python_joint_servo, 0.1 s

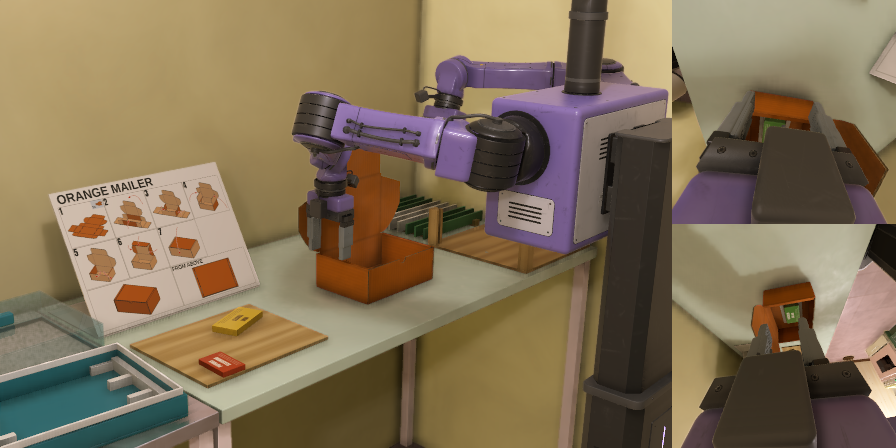R joints 102 56 79 88 86 94 -89, 555 -247 1078, 0 34 -94, -100 0 0, 40. L joints 100 28 62 87 78 79 -58, 542 123 942, 1 0 -100, 100 0 1, 79. Torso joints 825. Base. Camera -733 1466 1554, 65 -70 -29, -73 -69 1
right.servo_j([1.788, 0.973, 1.373, 1.539, 1.499, 1.645, -1.545])
right.gripper.move(0.040)
left.servo_j([1.749, 0.491, 1.078, 1.520, 1.364, 1.381, -1.008])
left.gripper.move(0.079)
torso.move(0.825)
base.move(0.000, 0.000, 0.000)

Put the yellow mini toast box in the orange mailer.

right.servo_j([1.789, 0.971, 1.372, 1.538, 1.498, 1.646, -1.545])
left.servo_j([1.760, 0.684, 1.020, 1.542, 1.365, 1.358, -1.114])
